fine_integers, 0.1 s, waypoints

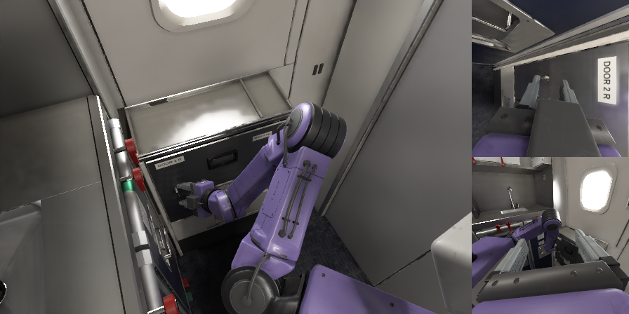R 364 -22 731, -18 98 -7, 97 19 15, 94. L 291 550 261, 13 81 -57, 62 38 68, 42. Camera -65 223 1131, 52 23 -83, 41 -91 0
36426,-2189,73114,-10357,-14445,-11537,9400,29108,55030,26063,-9625,-24414,-13388,4213

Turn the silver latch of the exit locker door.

36431,-2209,73123,-10347,-14441,-11536,9400,30617,54339,22269,-5945,-27503,-18751,3615
